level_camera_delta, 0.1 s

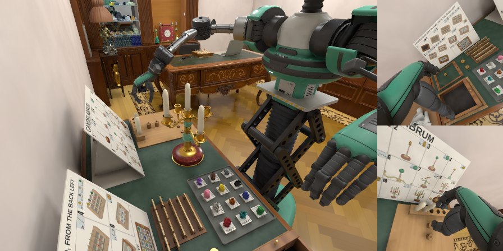R -203 369 806, 1 100 2, -100 1 0, 36, tips 15 22 124, 23 72 126, 7 72 126, -10 40 66, -21 39 60. L 263 264 242, 0 100 -1, 91 0 40, 96, tips 15 12 123, 21 -106 124, 4 -106 125, -13 -107 122, -28 -104 102. Base. Camera 579, 0 53 85, 100 0 0

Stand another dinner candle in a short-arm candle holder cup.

R461534505499499501501t500500500i500500500r500500500l500500500 L500500500 B500500500
